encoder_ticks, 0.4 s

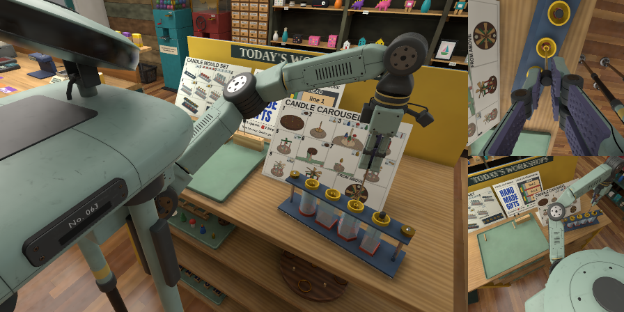R joints 20 123 80 67 62 111 -9, 499 -467 272, -1 0 -100, -100 -8 1, 11. Torso joints 620. Base. Camera -120 -442 652, 72 40 -56, 48 -88 -2
2275,3443,2957,2805,2749,3307,1943,11,620,0,0,2048

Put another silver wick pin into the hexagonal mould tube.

2263,3431,2959,2833,2752,3290,1933,0,620,0,0,2048
